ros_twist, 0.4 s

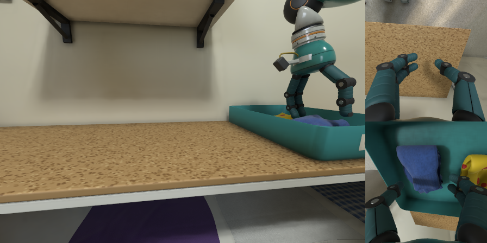R 496 -370 852, -17 -16 -97, 99 -1 -17, 92, tips 0 -55 145, 12 54 147, -12 54 147. L 447 385 915, -1 0 -100, 0 100 0, 34, tips 0 26 145, 12 -25 146, -12 -25 147. Base. Camera 180 -14 897, 97 -14 -19, -15 -99 0

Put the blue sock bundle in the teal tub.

right_twist: {linear: {x: 0.029, y: 0.025, z: 0.131}, angular: {x: 0.00, y: -0.03, z: 0.00}}
right_gripper: {position: 0.092}
right_thumb: {thumb_x: 0.000, thumb_y: 0.000, thumb_z: 0.000}
right_index: {index_x: 0.000, index_y: 0.000, index_z: 0.000}
right_middle: {middle_x: 0.000, middle_y: 0.000, middle_z: 0.000}
left_twist: {linear: {x: 0.000, y: 0.000, z: 0.000}, angular: {x: 0.00, y: 0.00, z: 0.00}}
left_gripper: {position: 0.034}
left_thumb: {thumb_x: 0.000, thumb_y: 0.000, thumb_z: 0.000}
left_index: {index_x: 0.000, index_y: 0.000, index_z: 0.000}
left_middle: {middle_x: 0.000, middle_y: 0.000, middle_z: 0.000}
cmd_vel: {linear: {x: 0.000, y: 0.000}, angular: {z: 0.000}}
